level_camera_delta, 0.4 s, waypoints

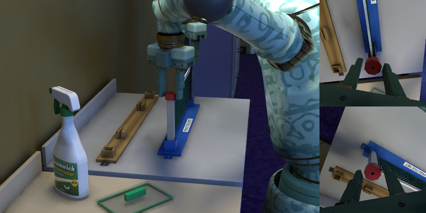R 94 373 1630, 0 100 0, 52 0 -85, 40. L 26 377 1267, 0 100 0, 85 0 -52, 39. Base. Camera 538, 0 31 95, 100 0 0

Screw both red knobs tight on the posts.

R501499500500499500486 L501499500500499500487 B500500500
